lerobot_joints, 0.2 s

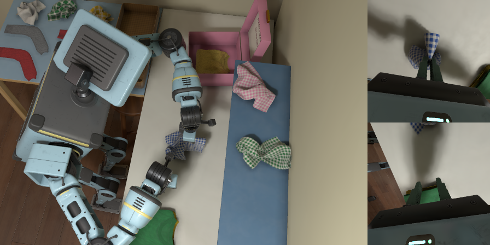R joints 119 55 -79 122 98 -91 -22, 431 -208 944, 0 14 -99, 100 0 0, 37. L joints 133 13 -102 89 102 -81 74, 507 12 914, 1 1 -100, -1 -100 -1, 9. Torso joints 367. Base. Camera 578 -639 2399, -7 43 -90, 99 13 -1
{"right_j1.pos": 118.7, "right_j2.pos": 54.9, "right_j3.pos": -78.7, "right_j4.pos": 122.2, "right_j5.pos": 97.8, "right_j6.pos": -91.3, "right_j7.pos": -22.0, "right_grip.pos": 33, "left_j1.pos": 132.7, "left_j2.pos": 12.5, "left_j3.pos": -102.3, "left_j4.pos": 89.4, "left_j5.pos": 102.2, "left_j6.pos": -81.3, "left_j7.pos": 74.0, "left_grip.pos": 8, "t1.pos": 366.6, "forward.pos": 0.0, "left.pos": 0.0, "turn_left.pos": 0.0}

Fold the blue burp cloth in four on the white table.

{"right_j1.pos": 118.8, "right_j2.pos": 54.8, "right_j3.pos": -78.6, "right_j4.pos": 122.2, "right_j5.pos": 98.0, "right_j6.pos": -91.4, "right_j7.pos": -22.0, "right_grip.pos": 33, "left_j1.pos": 130.9, "left_j2.pos": 10.9, "left_j3.pos": -104.3, "left_j4.pos": 84.3, "left_j5.pos": 101.3, "left_j6.pos": -79.4, "left_j7.pos": 70.5, "left_grip.pos": 5, "t1.pos": 365.7, "forward.pos": -0.1, "left.pos": 0.0, "turn_left.pos": 0.0}
